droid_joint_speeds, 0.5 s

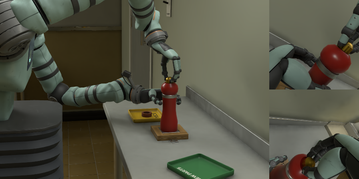R joints 126 22 -112 82 133 -104 170, 525 -25 189, 0 0 -100, 48 -88 0, 18, tips 13 24 104, 20 54 105, 5 55 105. L joints 25 20 -33 104 16 -25 108, 525 -18 111, 25 -96 -12, -97 -25 0, 54, tips 13 -6 105, 20 -73 106, 5 -72 105. Torso joints 227. Base. Camera 206 -1168 428, 17 96 -23, 98 -18 0

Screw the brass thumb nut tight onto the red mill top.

[-0.37, 0.63, 0.45, 0.75, -1.34, 0.66, -1.44, 0.67, -0.001, -0.012, 0.001, 0.001, 0.010, 0.001, 0.000, 0.009, 0.001, 0.00, 0.00, 0.00, 0.00, 0.00, 0.00, 0.00, 0.32, 0.000, 0.000, 0.000, 0.000, 0.000, 0.000, 0.000, 0.000, 0.000, 0.000, 0.000, 0.000, 0.000]
